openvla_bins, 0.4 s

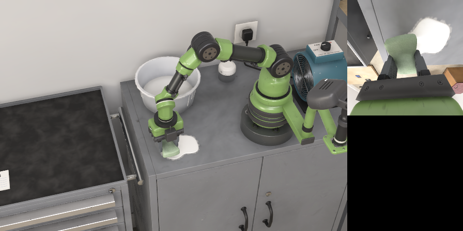R -22 86 1750, 1 70 71, 92 -29 27, 41. Camera 1347, -1 -71 -71

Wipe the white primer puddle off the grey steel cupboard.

128 141 137 128 128 128 108
